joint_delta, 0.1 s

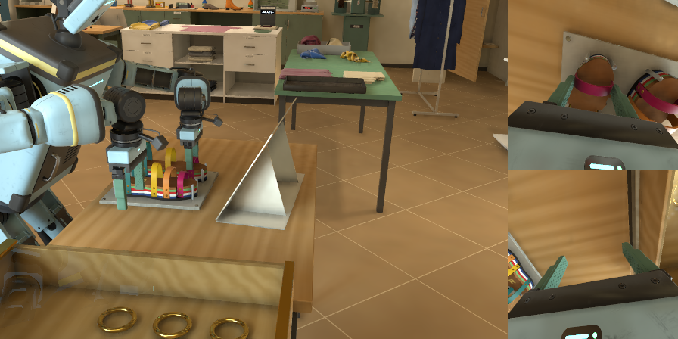R joints 124 75 -91 125 -85 93 -129, 396 -345 165, 1 0 -100, 0 -100 0, 101. L joints 101 37 -83 118 78 -97 80, 416 145 71, -1 6 -100, 1 -100 -6, 67. Torso joints 406. Base. Camera 803 -1374 636, -11 93 -35, 99 13 2

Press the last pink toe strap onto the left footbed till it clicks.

R501500501500501501500500 L501497499498504495501516 B500500500
